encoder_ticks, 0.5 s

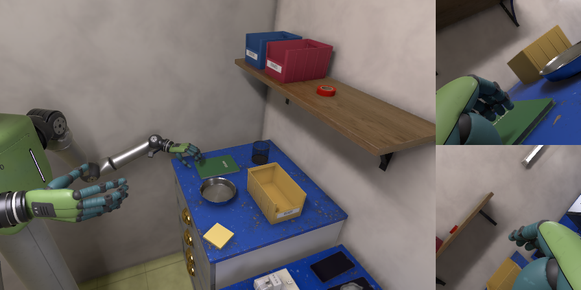R joints 43 25 -3 141 46 -84 104, 466 -115 435, 36 93 -11, 93 -36 1, 96, tips 15 -12 123, 21 106 124, 4 106 125, -13 107 122, -28 104 102. L joints -2 20 38 98 78 -51 -57, 519 483 35, 66 -13 -74, -72 13 -68, 49, tips 15 -15 124, 21 -78 125, 4 -79 125, -12 -77 122, -27 -80 109. Camera 773 -518 800, -11 83 -54, 99 14 1
2539,2337,2012,3649,2571,1096,3233,96,15,-12,123,21,106,124,4,106,125,-13,107,122,-28,104,102,2020,2279,2475,3165,2940,1462,1404,49,15,-15,124,21,-78,125,4,-79,125,-12,-77,122,-27,-80,109

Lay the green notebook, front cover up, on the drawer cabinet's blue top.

2539,2337,2012,3648,2570,1096,3233,96,15,-12,123,21,106,124,4,106,125,-13,107,122,-28,104,102,2015,2279,2480,3167,2946,1460,1400,51,15,-13,124,21,-79,125,4,-80,125,-12,-80,122,-27,-82,109
